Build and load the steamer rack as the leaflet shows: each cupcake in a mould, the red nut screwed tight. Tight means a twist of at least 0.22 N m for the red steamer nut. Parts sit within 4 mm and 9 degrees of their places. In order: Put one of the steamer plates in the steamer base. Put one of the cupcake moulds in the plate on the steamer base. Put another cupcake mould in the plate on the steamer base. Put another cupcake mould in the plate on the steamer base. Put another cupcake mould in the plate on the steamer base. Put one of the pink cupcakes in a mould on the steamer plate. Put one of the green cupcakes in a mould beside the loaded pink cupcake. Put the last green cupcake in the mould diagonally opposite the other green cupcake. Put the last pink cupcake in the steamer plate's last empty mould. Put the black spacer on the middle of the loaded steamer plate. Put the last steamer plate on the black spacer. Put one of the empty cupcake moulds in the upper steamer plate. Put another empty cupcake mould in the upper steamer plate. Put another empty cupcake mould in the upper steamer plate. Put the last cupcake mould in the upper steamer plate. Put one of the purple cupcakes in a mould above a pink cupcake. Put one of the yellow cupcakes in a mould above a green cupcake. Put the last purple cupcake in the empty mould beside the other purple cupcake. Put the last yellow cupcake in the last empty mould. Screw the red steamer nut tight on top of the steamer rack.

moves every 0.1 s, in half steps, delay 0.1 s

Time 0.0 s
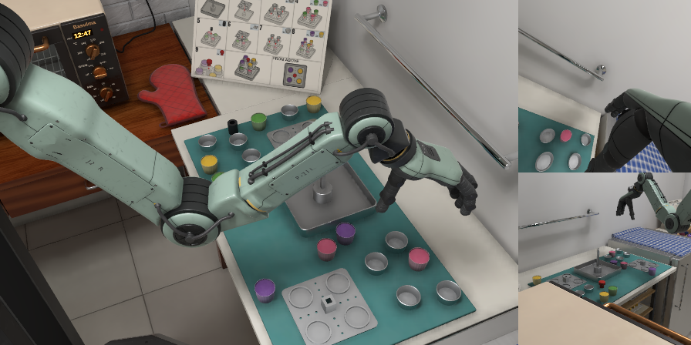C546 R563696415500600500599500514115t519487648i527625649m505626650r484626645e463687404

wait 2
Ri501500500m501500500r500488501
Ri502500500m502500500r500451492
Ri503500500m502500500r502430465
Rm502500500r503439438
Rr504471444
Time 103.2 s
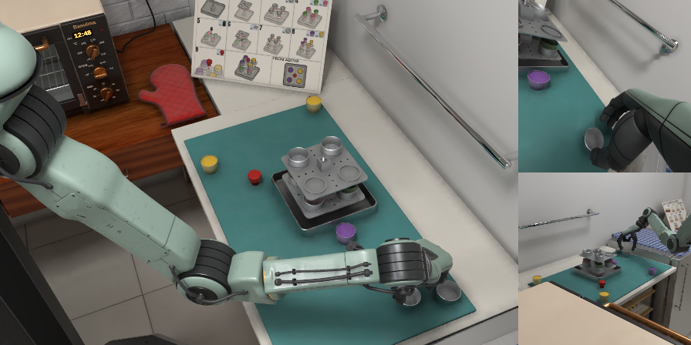C546 R566752405499600500569500572055t519519648i531593650m508593650r487548580e467716393

R500500503499500498500
hold
R500500500
hold
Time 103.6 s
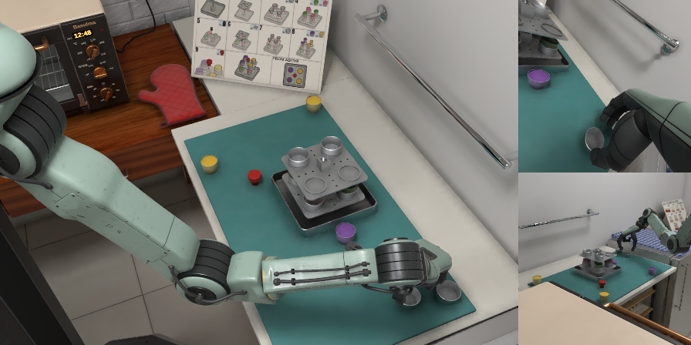C546 R566752406500600500569500572055t519519648i531593650m508593650r487548580e466716393

R500508500
R500522500
R498532501
R498538501
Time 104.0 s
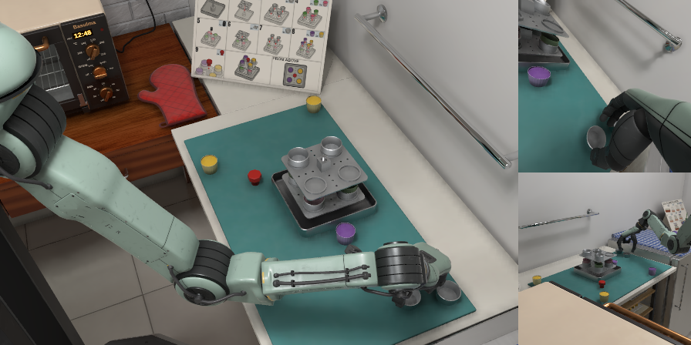C546 R566756406499600500569500572055t519519648i531593650m508593650r487548580e466717393

R500534500
R500522500
R500510500t500503500i500496500m500497500
Rt500505500i500495500m500495500
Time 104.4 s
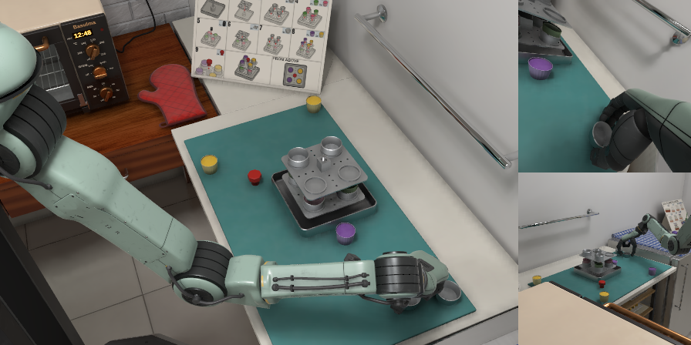C546 R566762406500600500569500572054t519520648i531592650m508593650r487548580e465718393

R500502500i500495500
Rt500504500i500495500m500495500
Rt500503500i500495500m500495500
R500500500t500503500i500495500m500495500
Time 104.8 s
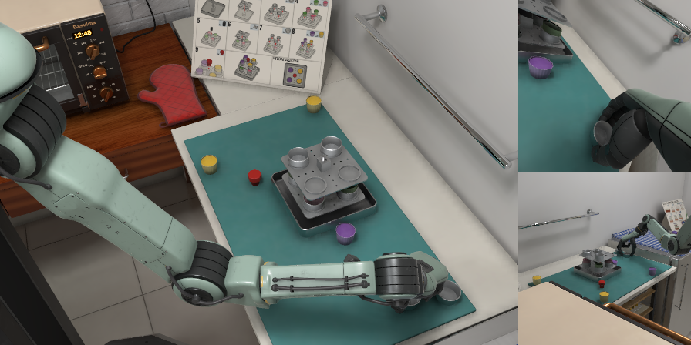C546 R566762406500600500569500572044t519524649i531586650m508587650r487548580e465718393

R500494500t500499500i499500500m500495500
R498484501t500504499i499498499m500499499
R495470506t501512498i499495499m500497499r500500497
R488456517500502500500t502520496i499491498m500494497r500500496
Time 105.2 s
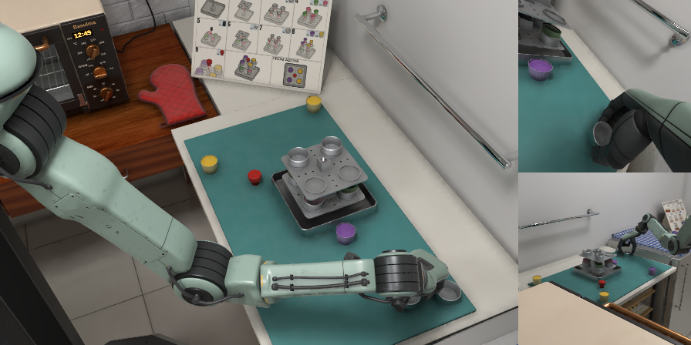C546 R565758406500600500569500572041t519524648i530585650m508585650r487548579e465718393

R475450532500506500500t502520496i499490498m500492497
R459448552500510500500i499489498m500491498r500500496
R449450565500512500500
R445456573500514500500m500492498r500500497
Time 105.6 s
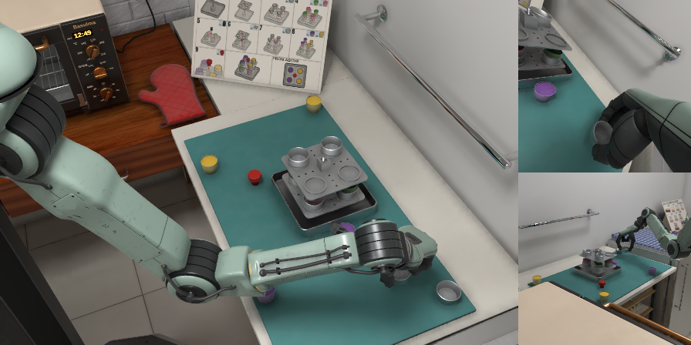C546 R559748415500600500573500568039t519526648i531584650m508584649r487548575e461721397

R444462574501514502500r500501497
R442464575501514502500
R442466575500514503500r500501497
R442466575500514503500
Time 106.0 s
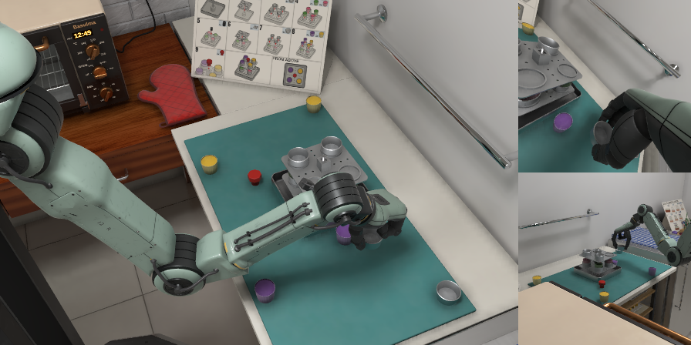C546 R546740431501600500580499559039t519526648i531584650m508584650r487549571e451726404

R442464575501514502500r500501497
R444464574501512502500
R444464574500512500500
R444468574500514500500r500502499
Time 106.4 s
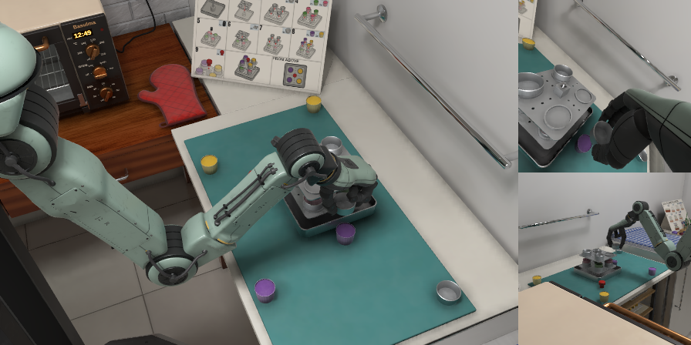C546 R533732448500600500586500550039t519526648i531584650m508584650r487550568e445728411

R447474569500512503500
R454480558500510503500
R468492543501508502500
R480504526
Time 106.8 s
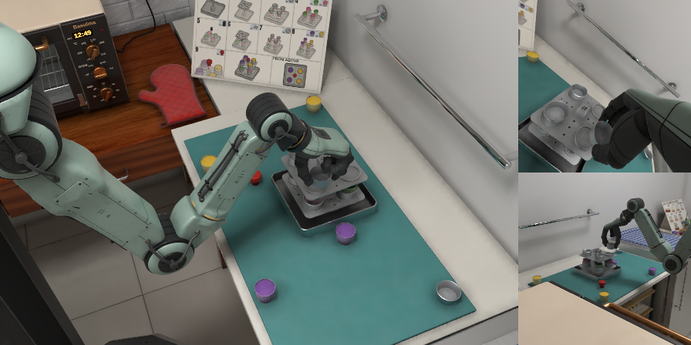C546 R521726463500600500591500541039t519526648i531584650m508584650r487552567e441729420

R490506513500502500500
hold
hold
hold
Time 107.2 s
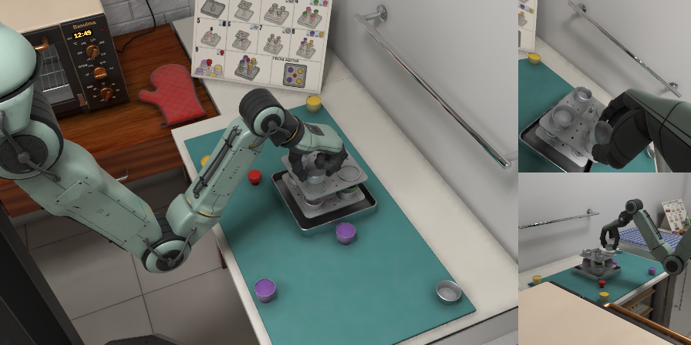C546 R520727465500600500592500540039t519526648i531584650m508584650r487552567e440730420

R500512500
R500522500
R500528500
R500526500
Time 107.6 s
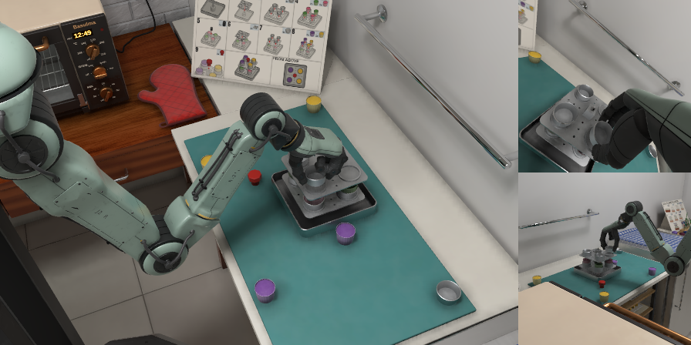C546 R520730465500600500591500541039t519526648i531584650m508584650r487552567e438730419

R500520500
R500514500t501514497i499492498m500494498
R500508500t500505499i500497499m500498499
Rt500499500i500501500m500501500
